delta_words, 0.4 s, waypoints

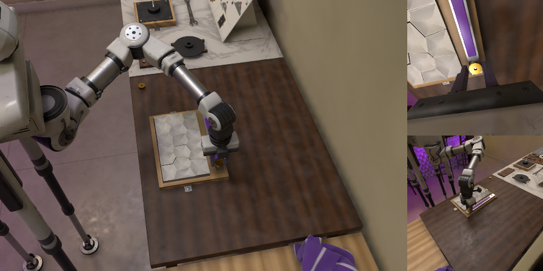R 53 1099 760, 0 100 0, 98 0 18, 31. Base. Camera 1154, 0 78 62, 100 0 0

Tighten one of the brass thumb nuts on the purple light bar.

R right 0 cw 7 close 31 B500500500
